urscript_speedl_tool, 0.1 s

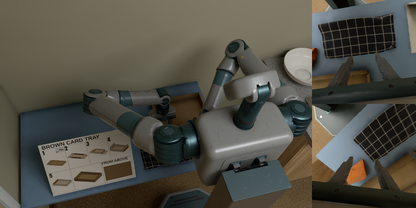R 273 1433 783, -1 99 12, -83 -8 56, 64. L 90 1454 828, 5 97 -22, -97 0 -24, 64. Base. Camera 1550, 3 82 57, 100 -4 0

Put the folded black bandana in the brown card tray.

speedl(in_tool([0.089, 0.026, 0.008, -0.11, -0.06, -0.62]), a=5) # right
rq_move(128) # right
speedl(in_tool([0.033, -0.019, 0.023, 0.00, 0.00, 0.00]), a=5) # left
rq_move(128) # left
set_base([0.000, 0.000, 0.00])
